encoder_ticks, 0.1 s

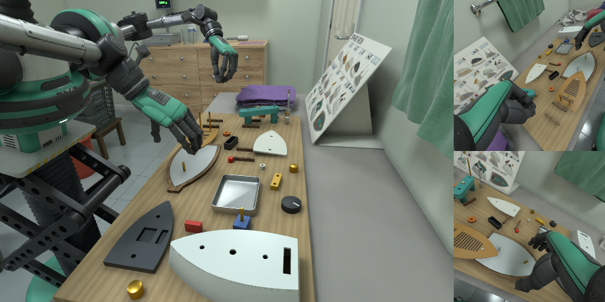R joints 134 41 -117 134 -112 63 -75, 430 -33 102, -7 20 -98, 100 -2 -8, 81, tips 15 -1 125, 21 95 126, 4 95 125, -12 96 122, -28 96 106. L joints 54 97 -34 116 116 -59 -5, 451 309 161, -12 -22 -97, -88 48 0, 0, tips 15 -43 124, 21 -52 126, 4 -53 125, -12 -51 121, -28 -53 109. Torso joints 174. Base. Camera 669 -532 364, -21 85 -48, 98 21 -4
3574,2518,720,3569,773,2761,1193,81,15,-1,125,21,95,126,4,95,125,-12,96,122,-28,96,106,2660,3150,1666,3373,3367,1371,1986,0,15,-43,124,21,-52,126,4,-53,125,-12,-51,121,-28,-53,109,174,0,0,2048

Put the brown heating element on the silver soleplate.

3553,2345,749,3492,781,2811,1259,81,15,-1,124,21,95,126,4,94,125,-12,95,122,-28,96,106,2658,3150,1661,3368,3372,1371,1974,0,15,-47,123,21,-48,125,4,-53,124,-13,-51,121,-28,-53,109,174,0,0,2048
